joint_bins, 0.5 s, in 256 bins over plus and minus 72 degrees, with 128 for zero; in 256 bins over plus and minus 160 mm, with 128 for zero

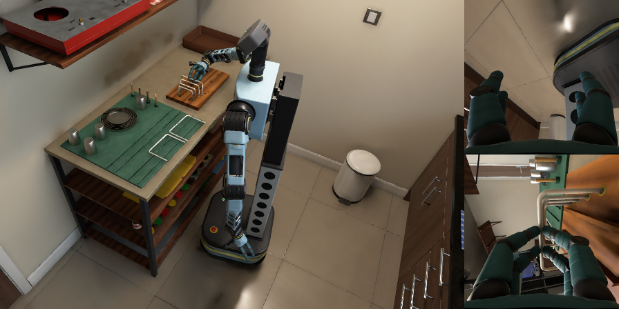R joints 41 66 -66 47 -12 95 -119, 449 -395 955, 22 96 -17, -6 -16 -99, 1, tips 18 -9 130, 19 8 131, -19 9 131, -19 -8 131. L joints -12 33 -76 43 -122 17 -21, -63 328 481, -31 -5 -95, 70 -68 -19, 112, tips 19 66 131, 19 -66 131, -19 -66 131, -19 66 131. Torso joints 746. Base. Camera -60 1267 2128, 9 -69 -72, -97 -23 10

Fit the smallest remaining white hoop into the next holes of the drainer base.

128 128 128 128 128 128 128 61 128 114 130 128 146 132 128 146 132 128 110 132 128 128 128 128 128 128 128 255 128 128 128 128 128 128 128 128 128 128 128 128 128 128 128 128
